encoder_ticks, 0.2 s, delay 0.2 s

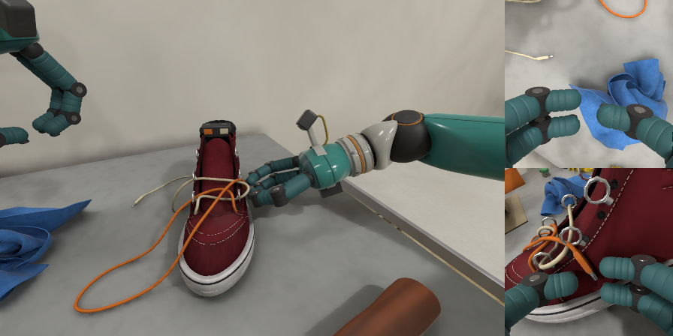R joints 38 48 -42 90 122 -47 29, 464 -69 859, 11 93 -35, 93 -22 -28, 16, tips 0 -17 129, 12 16 130, -12 16 131. L joints 108 60 -100 102 101 -67 24, 479 172 962, 7 -1 -100, -81 59 -7, 12, tips 0 15 129, 12 -14 130, -12 -14 131. Torso joints 481. Base. Head -12 30. Camera 197 -19 1060, 85 -18 -50, -21 -98 0
2480,2590,1573,3067,3441,1516,2375,16,0,-17,129,12,16,130,-12,16,131,3278,2731,905,3212,3201,1280,2326,12,0,15,129,12,-14,130,-12,-14,131,481,0,0,2048,1912,2391

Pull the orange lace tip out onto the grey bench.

2483,2584,1569,3063,3437,1519,2377,16,0,-17,130,12,15,130,-12,15,130,3278,2731,905,3212,3201,1280,2326,12,0,15,130,12,-14,130,-12,-14,131,481,0,0,2048,1912,2391
